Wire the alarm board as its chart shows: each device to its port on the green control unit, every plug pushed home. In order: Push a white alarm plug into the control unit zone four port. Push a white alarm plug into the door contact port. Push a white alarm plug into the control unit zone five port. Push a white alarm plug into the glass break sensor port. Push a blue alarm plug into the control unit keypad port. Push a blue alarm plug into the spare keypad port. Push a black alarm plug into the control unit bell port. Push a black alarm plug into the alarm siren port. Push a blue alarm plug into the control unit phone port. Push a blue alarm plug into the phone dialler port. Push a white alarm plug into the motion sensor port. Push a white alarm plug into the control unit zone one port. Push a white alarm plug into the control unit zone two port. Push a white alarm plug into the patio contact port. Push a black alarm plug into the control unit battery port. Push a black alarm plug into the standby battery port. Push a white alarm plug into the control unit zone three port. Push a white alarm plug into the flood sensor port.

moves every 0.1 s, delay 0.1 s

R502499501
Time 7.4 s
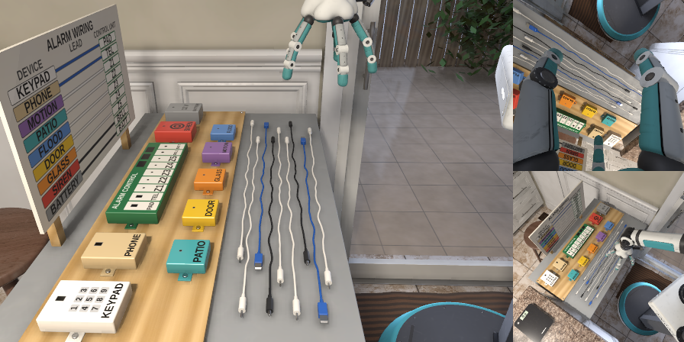C529 R533556458500600500459500409158t500410647i585472647m553573647r447573647l415472647e622443455

B503499504
B511495514
B521490528
B531486540
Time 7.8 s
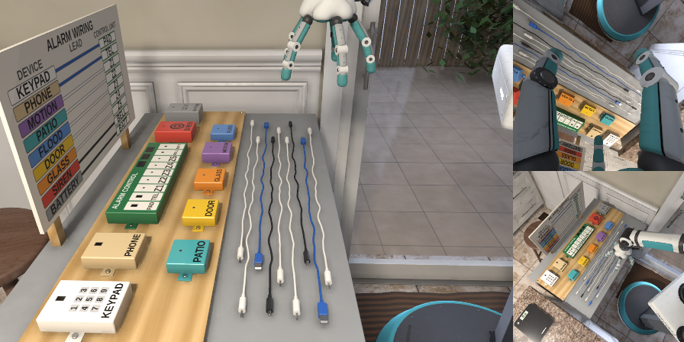C529 R532555456500600500461500408158t500410647i585472647m553573647r447573647l415472647e620443456

B539483550
R498500501 B545481557
R499500500 B547480561
B547480560
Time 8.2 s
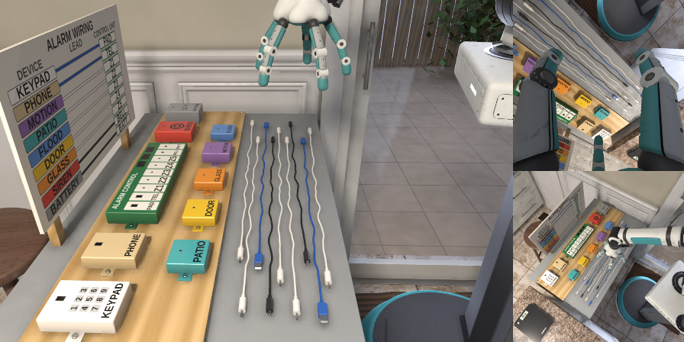C529 R516556448500600500479500402158t500410647i585472647m553573647r447573647l415472647e603443464

B544482557
B538484550
B530487540
B520491527
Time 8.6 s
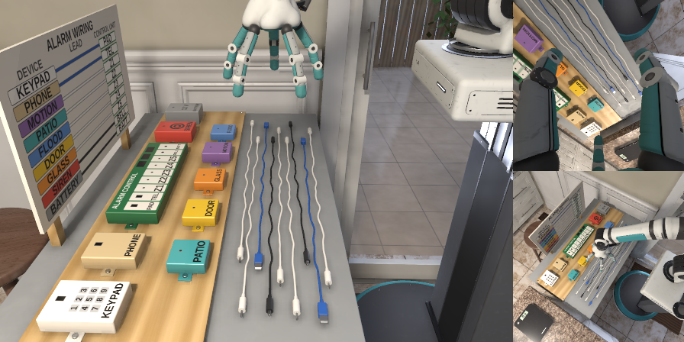C529 R505556440500600500493500400158t500410647i585472647m553573647r447573647l415472647e591443468

B510495513
hold
hold
hold
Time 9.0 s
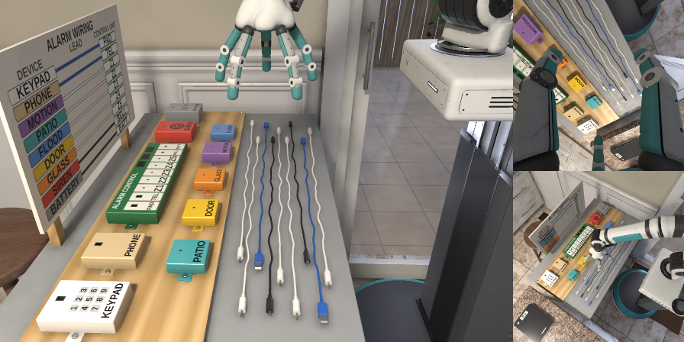C529 R503556437500600500496500400158t500410647i585472647m553573647r447573647l415472647e587442469

hold
hold
hold
hold
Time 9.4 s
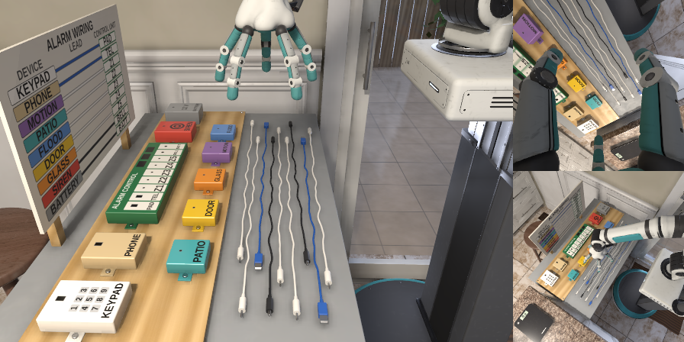C529 R503556438500600500496500400158t500410647i585472647m553573647r447573647l415472647e586443469

Rt500502500i497501500m498498500r502498500l503501500
Rt500506501i493503502m495494502r505494502l507503502
Rt500530507i481506505m494492502r512484505l519506505
Rt500532507i481506505m494492502r512483505l519506505
Rt500532504i481506503m495493501r512483503l519506503
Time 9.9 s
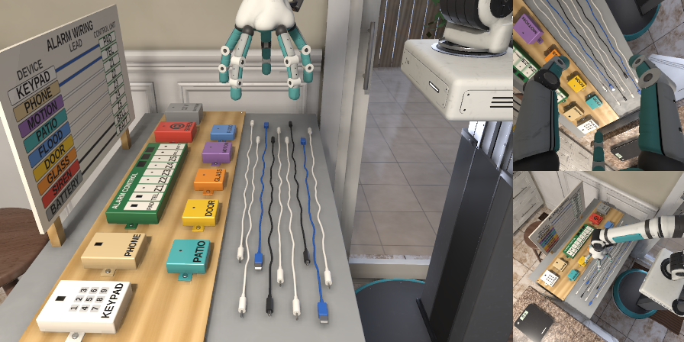C529 R503556438500600500496500400129t500435653i570477651m547565649r457559651l430477651e586443469

Rt500536497i481506502m496493501r512483502l519506502
Rt500538490i481506500m496494500r512483500l519506500
Rt500537485i481506499m496495500r512484499l519506499
Rt500534479i481506498m496495499r512484498l519506498
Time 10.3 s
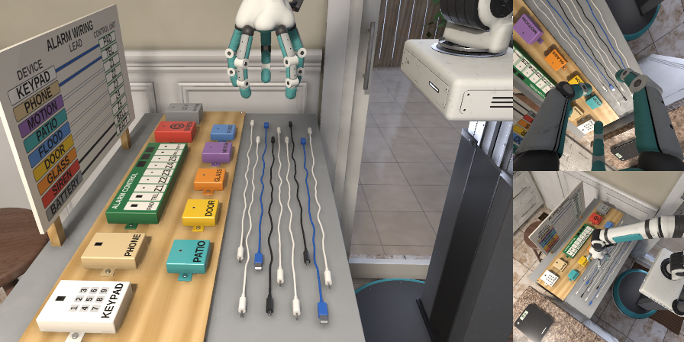C529 R503556438500600500496500400076t500482645i547485652m542557649r472539652l453485652e586443469

Rt500527481i483506497m497495499r510486497l519506497
Rt500521483i487504496m497495498r507490496l518506495
Rt500517485i491503496m497495498r504493496l518506494
Rt500516486m497496499r503496498l517506493
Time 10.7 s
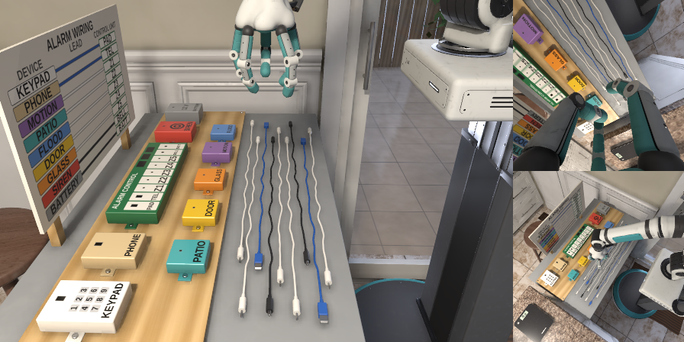C529 R503556438500600500496500400055t500511624i530490648m538551648r481526648l473491648e586443469

Rt500514480r501498499l517505492
R502499502t500509483l516505491
R502498502l515505490
Rl514505489
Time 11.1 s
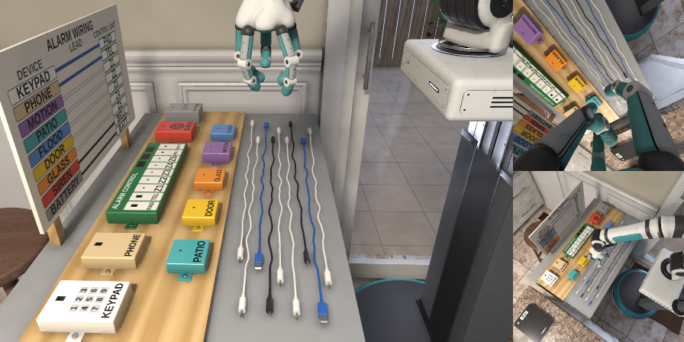C529 R503556438500600500496500400061t500527602i527491647m535548647r483523647l493498638e586443469

Rl513504488
Rl513504487
Rl512504486
R502501501l510504486
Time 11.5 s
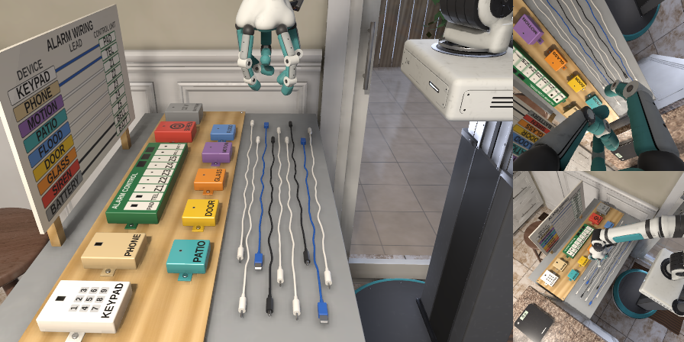C529 R503556438500600500496500400062t500528600i527491647m535548647r483523647l509503624e586442469

R502508501l509503485e500509500
R501516501l508503486e500518500
R501522501l507502487e499522500
R501524501l506502487e498521499
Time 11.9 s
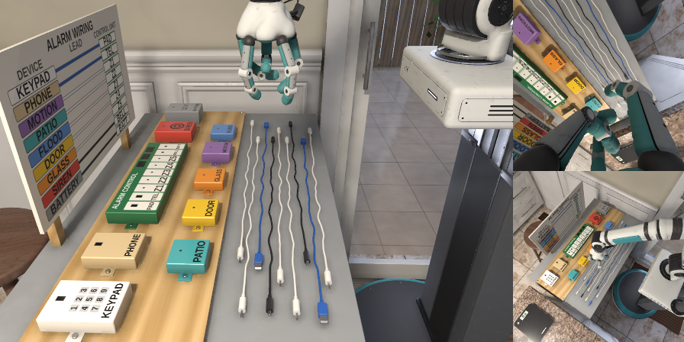C529 R503561438500600500496500400062t500529597i527491647m535548647r483523647l515505615e586446469

R501523502e498521499
R501520502l506501488e500520500
R501516501l506501488e501520500
R501509501e503516501
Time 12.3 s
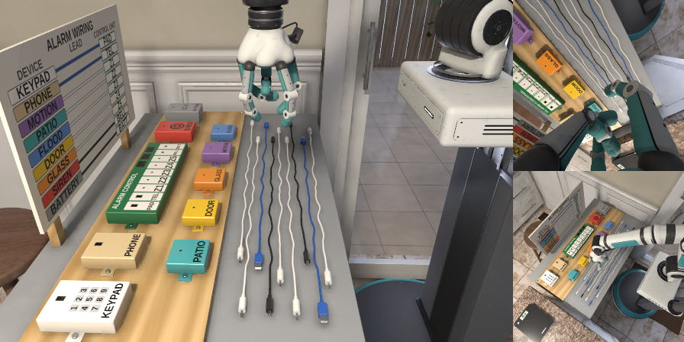C529 R503571438500600500496500400063t500530594i527491647m535548647r483523647l515506613e586456468

hold
hold
hold
hold
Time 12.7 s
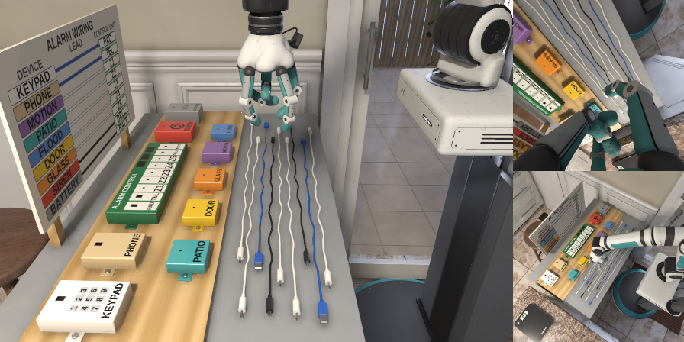C529 R503573438500600500496500400063t500530595i527491647m535548647r483523647l515506613e587460469

Rl506501488
Ri492503501m491488500r505493501
Rm495494504l505501488
Ri492503500m492490501r505493500
Ri491503499m489485497r506493499
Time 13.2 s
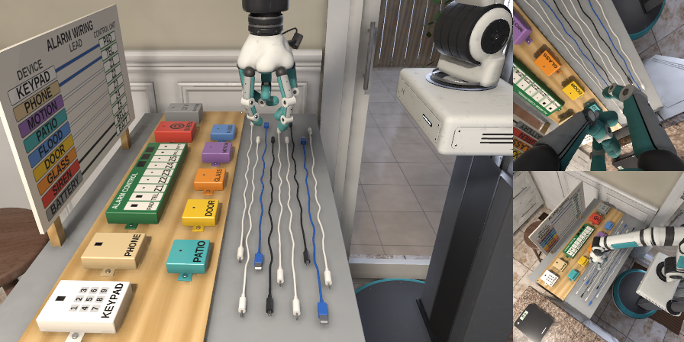C529 R503573438500600500496500400053t500530594i521493648m530542649r487518648l515506612e586460469

Rm489484497
Rm489485495r503496499
Rm490486493
Rm490486493
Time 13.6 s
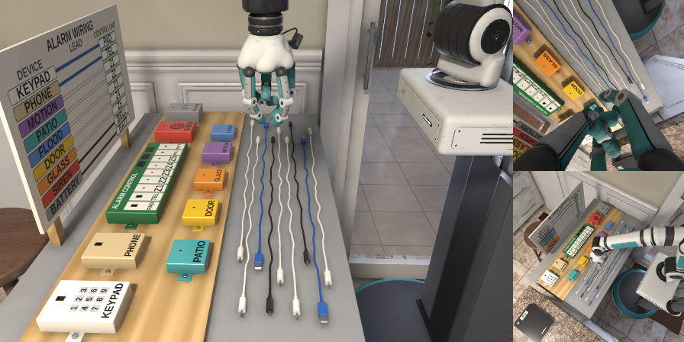C529 R503573438500600500496500400031t500530594i514496647m516522644r492512647l516506612e586460469

Rm490487492
Rm491487491l505501488
Rm491488490
Rm492489489
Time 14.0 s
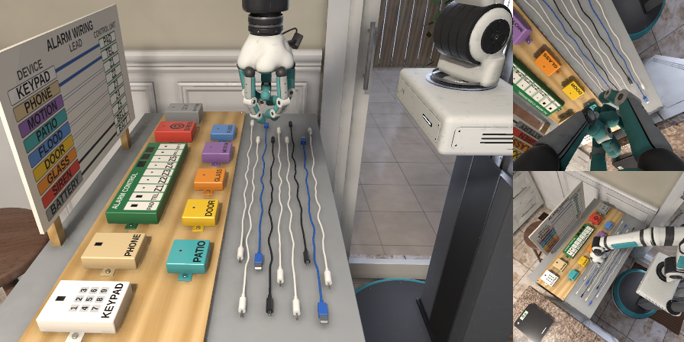C529 R503573438500600500496500400020t500530594i514496647m505507635r492512647l516506611e586460469

Rm492489488
R501501508500502500500m493490487
R500504521501505499500m493490487
R499509537504507499500m493491487
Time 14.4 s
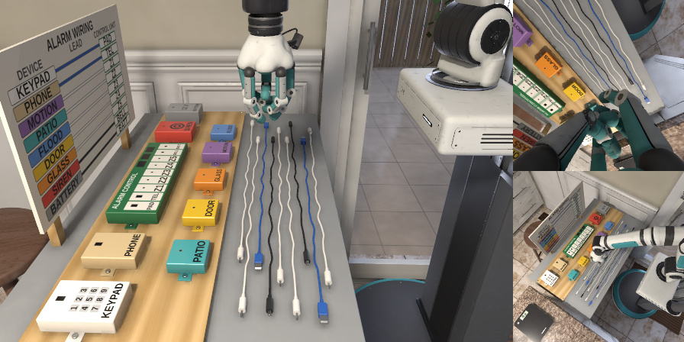C529 R503573440501600501494501400014t500530593i514496647m501500628r492512647l516506611e586460469

R497514551509509501500m492491487l505500488
R497517559513509503500
R498517562516508504500m492491487l505501488
R498517562517507505500l505501488
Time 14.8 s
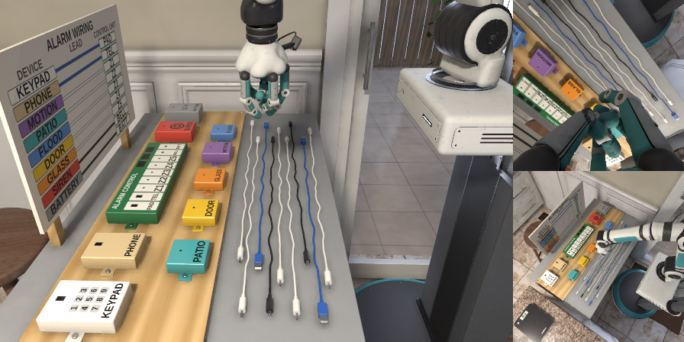C529 R502580463500599515481514403015t500530593i514496647m501498628r492512647l516506610e584460472

R497517562517505506500
R497517562517504506500m492492487
R497517563516504506500
R497517563514504507500
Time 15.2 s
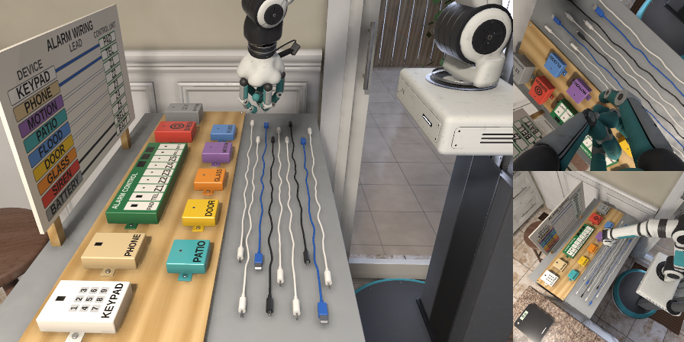C529 R500588491494592538471535411015t500530592i514496647m501498628r492512647l516506610e580462474

R497517562513503507500
R498518562511503507500
R497517563509503507500
R497519562508503506500m492492487l505500488
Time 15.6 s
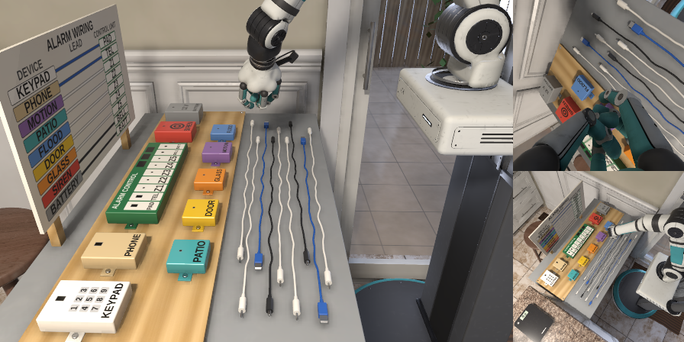C529 R498596519489584553463546420015t500530593i514496647m501498627r492512647l516506610e572465480

R497523560506504506500
R497530556504504505500l505501488
R498539550
R498541540501502500500
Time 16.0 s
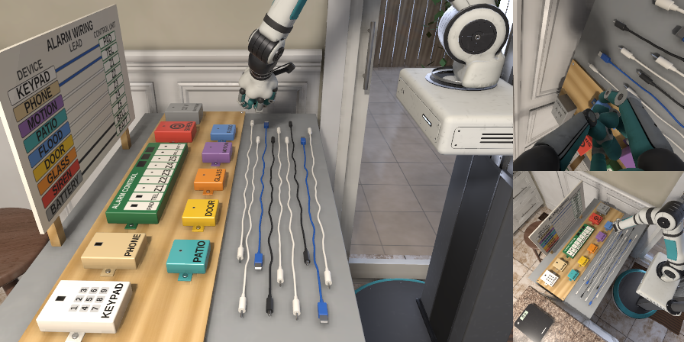C529 R496608544486579560455549425015t500530592i514496647m501497627r492511647l516506610e561472491

R498535529501503500500
R499524518501502500500
R500512509
R500504504500500500500
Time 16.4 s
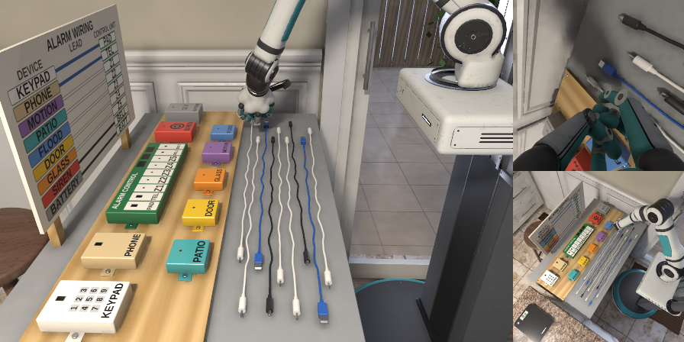C529 R495622556489579561453550427016t500530592i514496647m501497627r492511647l516506609e550484500

Rm491492487
Rl505500488
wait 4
R501499499
hold
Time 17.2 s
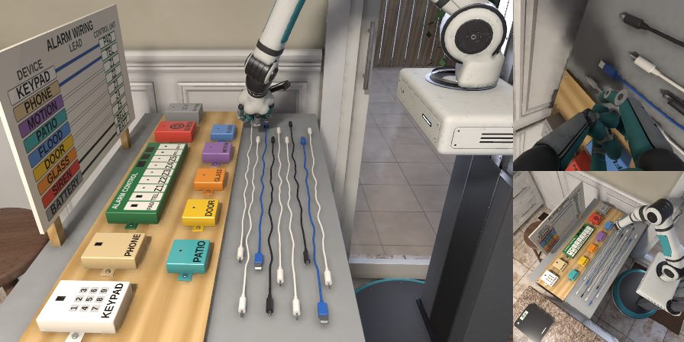C529 R495622556489579561453550427016t500530592i514496647m500497627r492511647l516506609e550485501

hold
hold
R500501503
R499504507
R499506512
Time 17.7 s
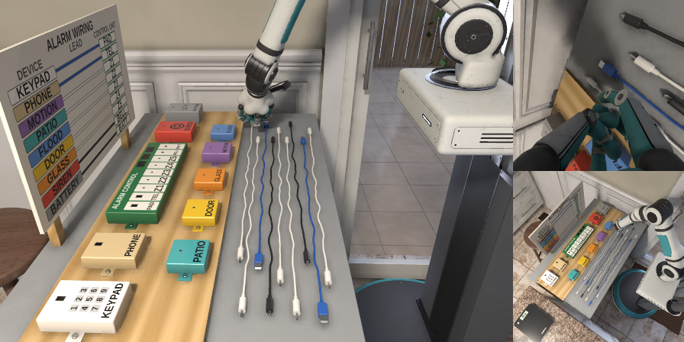C529 R495622556489579561453550427016t500530591i514496647m500497627r492511647l516506609e550485501

R498507514
R498505512
R499505508
R501509504m491492486
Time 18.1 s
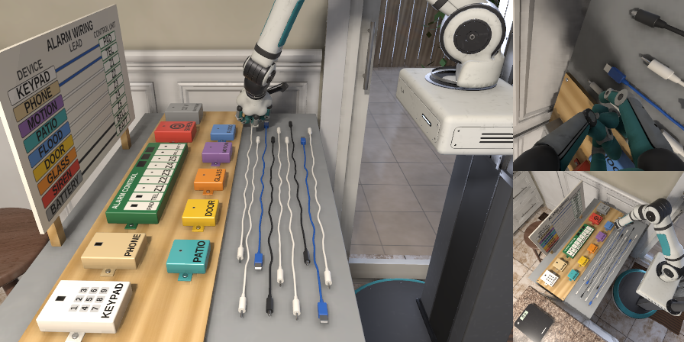C529 R494625562489579561453550427016t500531592i514496647m500497627r492511647l516506609e548488504

R502514501
R503510501
R504504501l505501488
R504501502r500503501
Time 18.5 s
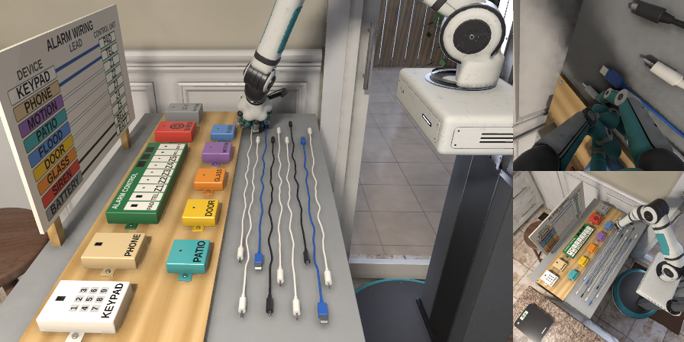C529 R494630563489579561453550427015t500530592i514496647m500496627r492510646l516506609e546491506

R504501502500501500500r500505502
R505501502500506500500i502499501r500506502
R506502501500511500500i503499501r499506502
R505502501500509500500i504499502r500506502
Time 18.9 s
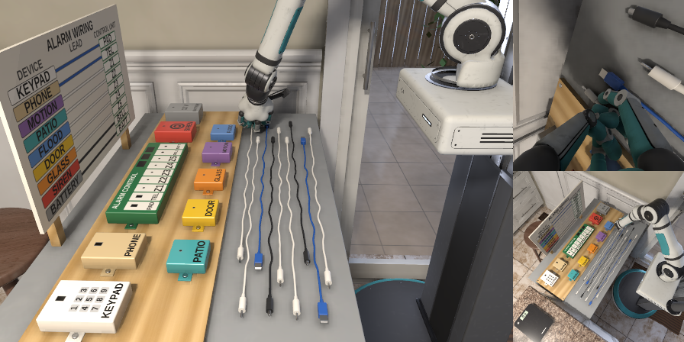C529 R495630564491579561450550429016t500531592i512496646m500496627r491511647l516506609e546491506

Ri505499501r502506501
Ri505500501r503505501
Ri505501502r505505502
Rr506504501
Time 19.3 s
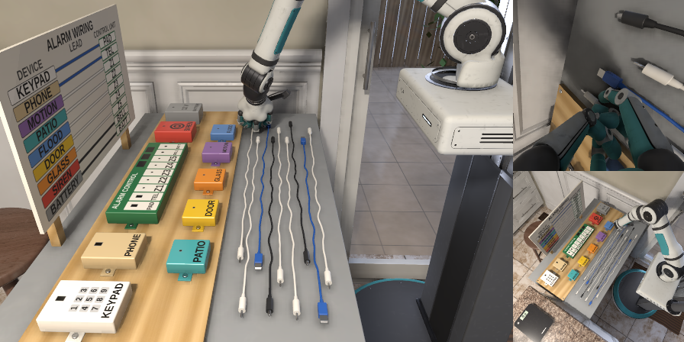C529 R496630564495579562445549433017t500530592i514495646m500496627r490512647l516506609e545492506

R503502500500499499500
R502500500500495499500
R501498500500491499500
R499498500499490500500i498500500r499499500
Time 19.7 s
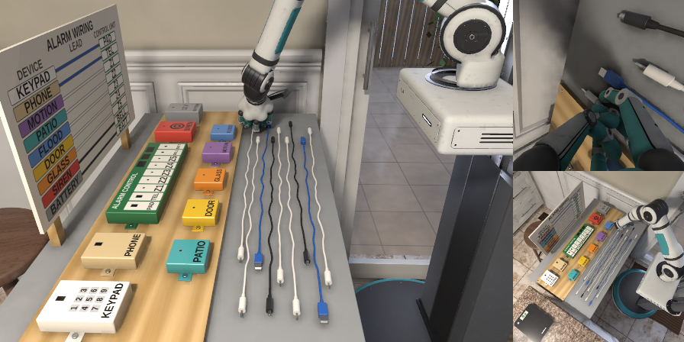C529 R496630564494579562447550431016t500531591i515496647m500496627r493512647l516506609e546492506

R497500500500490500500i495499498r496497499
R498502500500493500500i493499498r493496499
R500504500500499500500i498500499r498499500
R503502500500508500500i501501500r501501500
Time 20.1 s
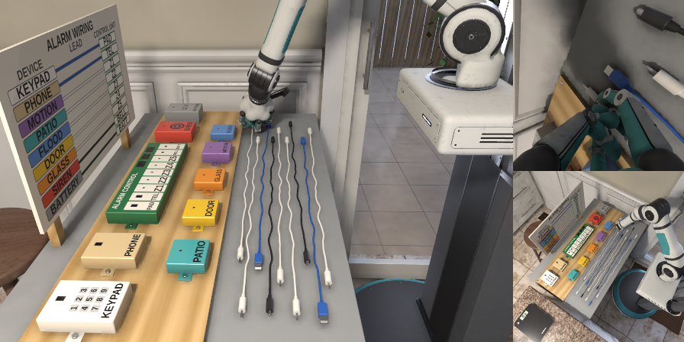C529 R495630564486579560457550425016t500531592i512495646m500496627r490510646l516506609e547491507

R503500500500509500500i504501501r503504501
Ri507502502r505506502
R502501500500501500500i510502503r505508502
Ri511502504r506510503
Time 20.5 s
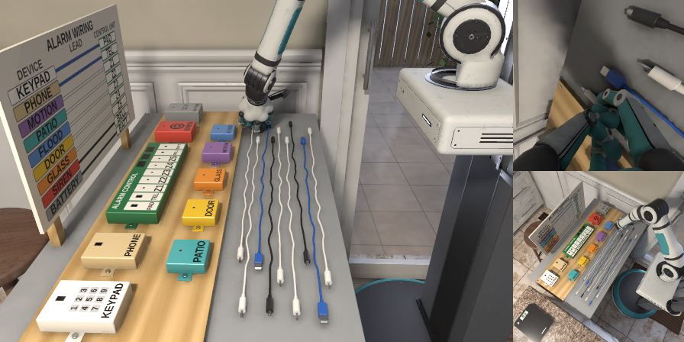C529 R495631564491579561451550429016t500530591i511495646m500496627r491510646l516506609e546492506

R501500500i511502505r506511503
Ri511502505r505512503
Ri510500505r503511502
hold
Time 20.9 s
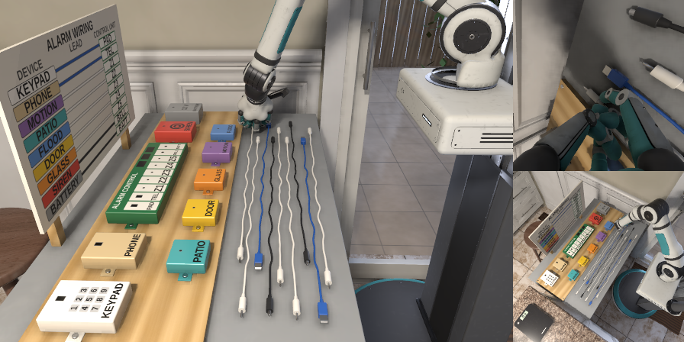C529 R495630564491578561451550429016t500531592i515497647m500496627r495512647l516506609e546491506

hold
R503505499499495500500
R503507499499492500500
R505508500499502499500i498499498r495498500
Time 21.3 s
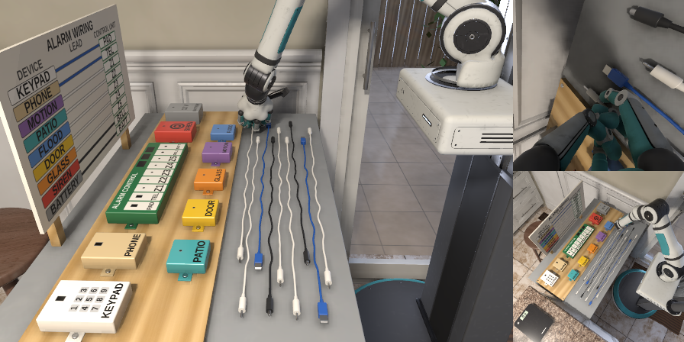C529 R495630564489578561453550427016t500531591i515496648m500496627r495513647l516506609e547491506

R507507501499513499500i497500497r493497500
R507506501500512499500i499501497r492498500
R504503501500505500500i504502500r496502502
Ri509502504r501508504
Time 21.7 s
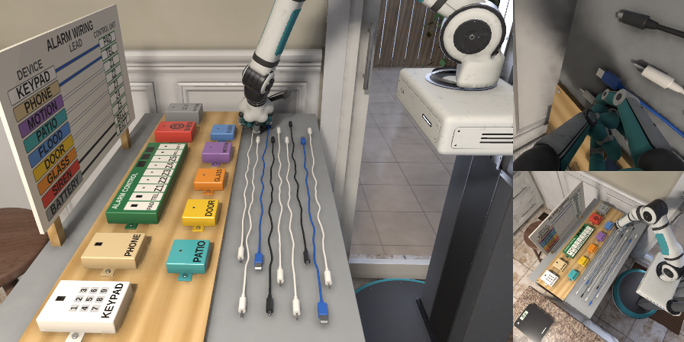C529 R497631564496579561446550432016t500531591i509495643m500496627r488507645l516506609e545493506

Ri513504506r506512504
R502501500
Ri504499504r504504501
Ri504498504r505505500
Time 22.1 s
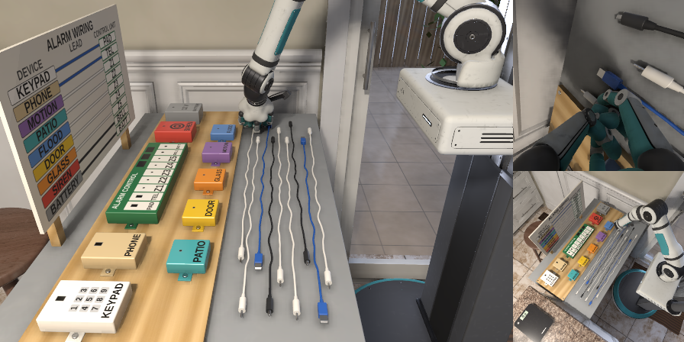C529 R497631564496579562445550433016t500531592i511497644m500496627r489509646l516506608e545493506

R502503500i505498504r507508501
R500501502i509498505r509510501
R500501503i512499506r508512502
R501503502i514500506r506514503
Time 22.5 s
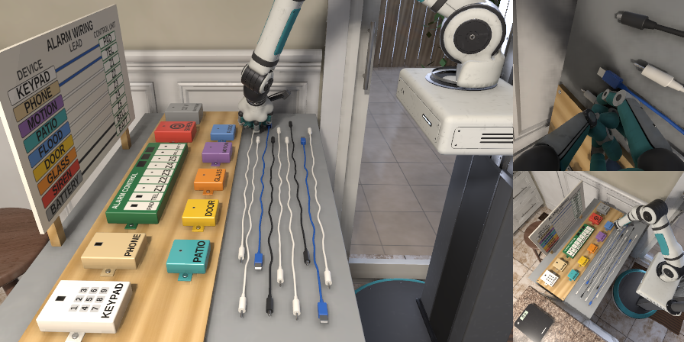C529 R496631564496579562445550433015t500531591i511495646m500496627r493509645l516506609e545493506

R502505501i515501505r502515505
hold
Ri501501499r494501502
Ri501502499r490502503l504501488
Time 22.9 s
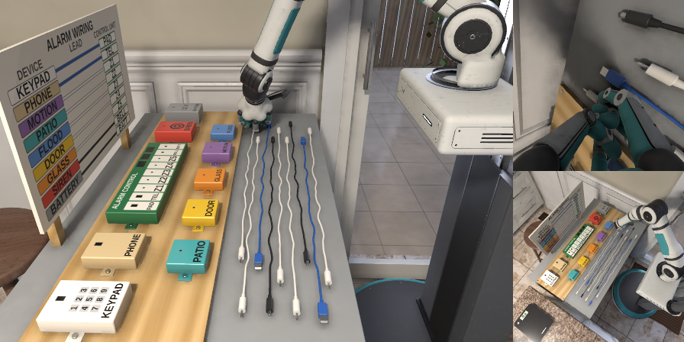C529 R496630564496579562445550433014t500531592i513494647m500496627r495510645l516506608e545493506

Ri501504499r487503504
Ri500507501r493502504
Ri486509489r512488489
R500502501i486510489
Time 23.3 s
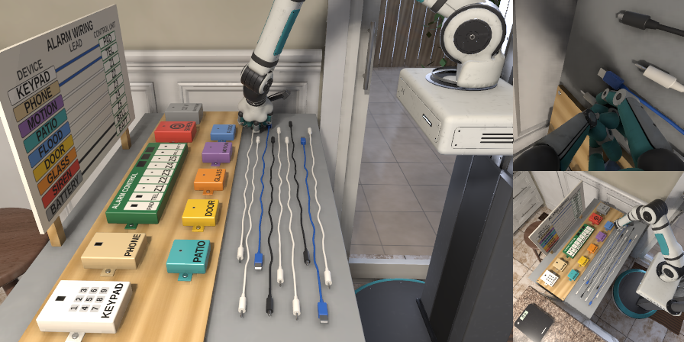C529 R496631564496579561446550433018t500531591i509495645m500496627r486507647l516506608e545493506

Rm491492486r512490490
Rr509495494
Rr508496495
Rl504501488
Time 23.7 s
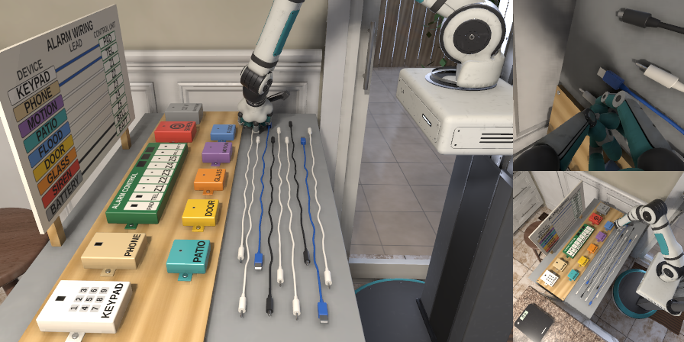C529 R496632564496579561446550432014t500531591i506498642m500495627r491503643l516506608e545493507

Rr508496496
hold
hold
Ri489506494r507497498
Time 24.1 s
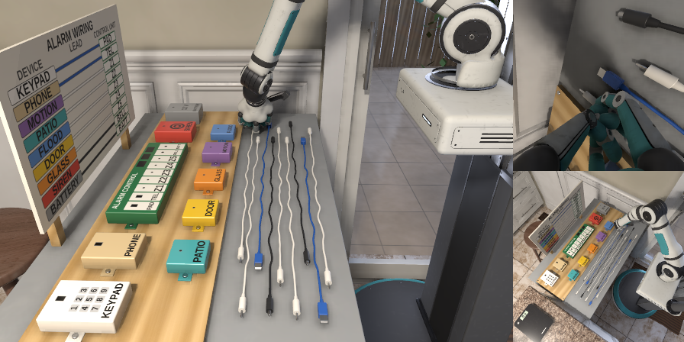C529 R496632564496579561446550432014t500531590i506498642m500495627r491503643l516506608e545493507

Ri486506488r514490489
Ri486506488
Rr514490488
Rr513491489
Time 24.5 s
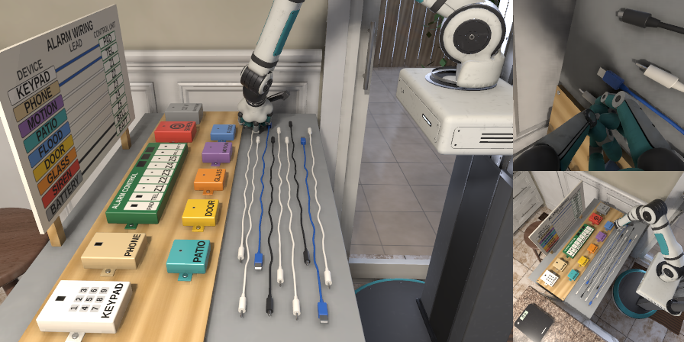C529 R496632564496579561446550432014t500531591i505497642m500495627r491503643l516506608e545493507

hold
Rl504501488
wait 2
R501487496500499501500
R500473491500500502500
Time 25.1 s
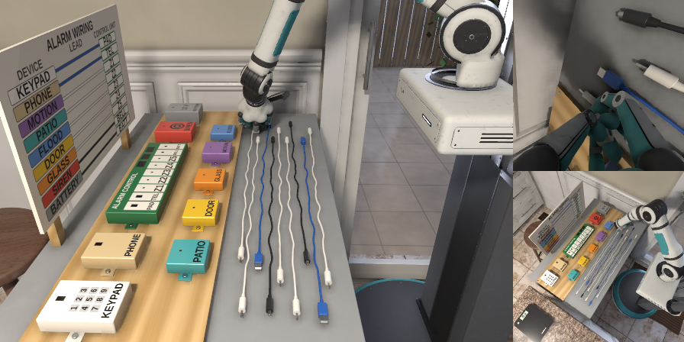C529 R496632564496579561446550432014t500531590i505497642m500495626r491503643l516506608e545493507

R494459483499504503500
R488450477496508504500
R483448474492511506500
R479450472488513507500
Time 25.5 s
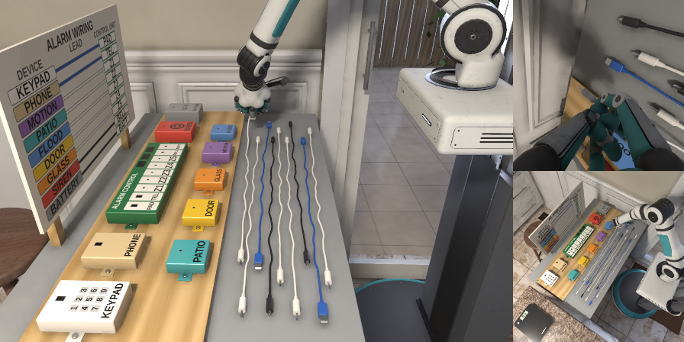C529 R493615558496580560440545434013t500531591i505498641m500495626r493502642l516506607e552482500

R476458470484513506500
R473466467480512506500m491492486
R471478465477511506500
R470487463474509506500
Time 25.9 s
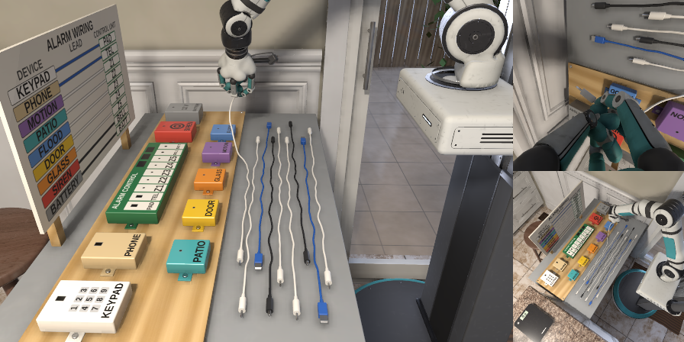C529 R481596542496593537423521440013t500531590i505498641m499495626r493502642l516506607e560474495

R470495462471507507500
R470498463470506508500
R470499463469506509500
R469499462468505510500
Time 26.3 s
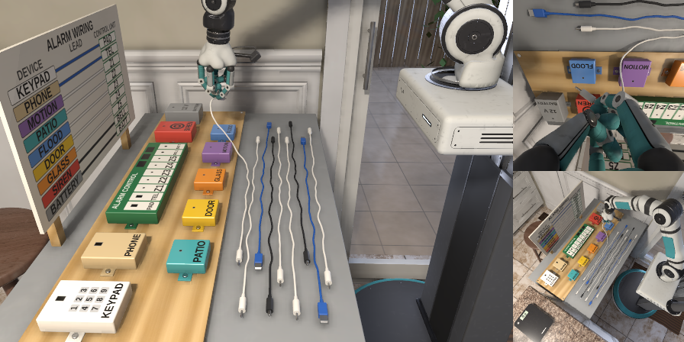C529 R470594526490599503416493446013t500531590i505498641m499495626r492502642l516506607e557477497

R469500461467504511500
R468501460468504513500
R467502458469504515500
R466504457470504516500
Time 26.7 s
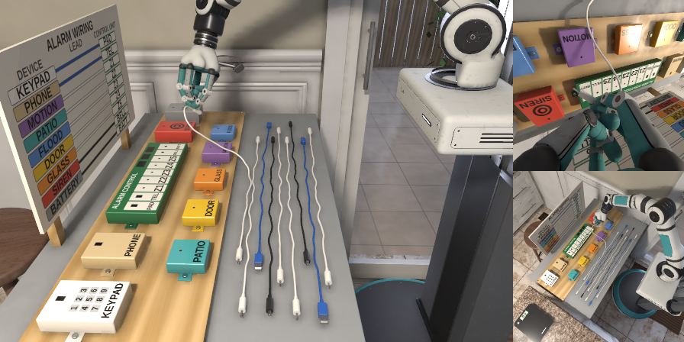C529 R455594507474588459417459463013t500531590i505498641m499495626r492502642l516506607e551484502

R467515458473504514500
R471526462477504511500
R480531474484503507500
R490530486492502503500
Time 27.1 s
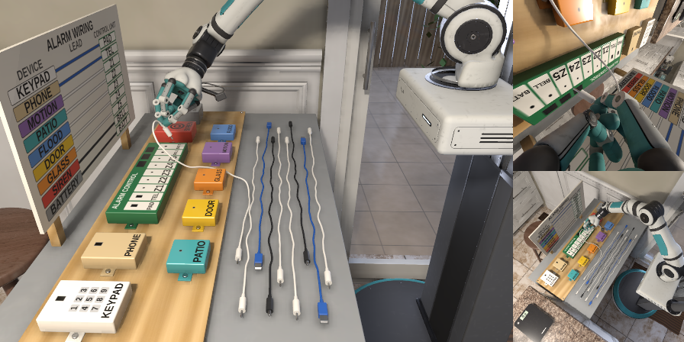C529 R441600488457560432426434489013t500531590i505498641m499495626r492502642l516506607e541497504

R497520494
R500510498
hold
hold
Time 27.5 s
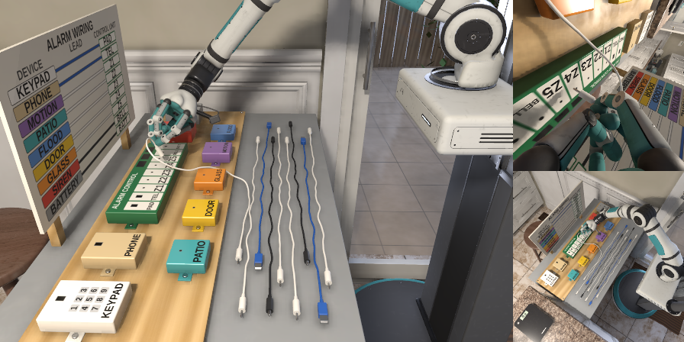C529 R437609484455554429427432495013t500531590i504498641m499495626r492502642l516506607e536506504

hold
hold
hold
hold
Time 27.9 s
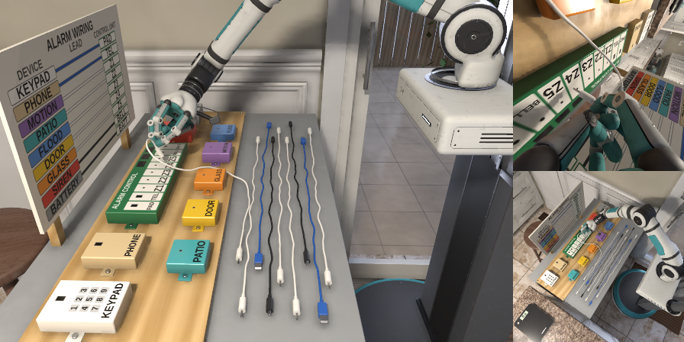C529 R437609484455554429427432495013t500531590i504498641m499495626r492502642l516506607e536506504

R500499500498500502500
R500500500496500505500
R500501500495499508500
R501500500494499511500
